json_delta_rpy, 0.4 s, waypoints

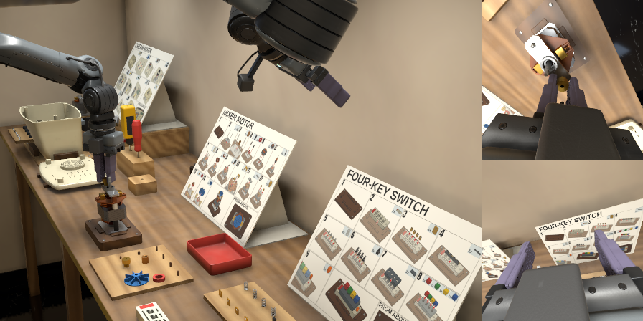R 471 -280 476, 74 -15 -65, -28 -95 -9, 94. L 377 381 154, 0 0 -100, -49 87 0, 19. Base. Camera -417 -1061 720, 63 72 -31, 75 -66 0

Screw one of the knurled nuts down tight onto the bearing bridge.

{"right": {"position": {"x": -0.1, "y": -0.8, "z": 0.3}}, "left": {"position": {"x": -0.6, "y": -0.7, "z": 0.1}, "rotation": {"roll": -0.5, "pitch": -0.1, "yaw": -49.0}, "grip": 0.00}}
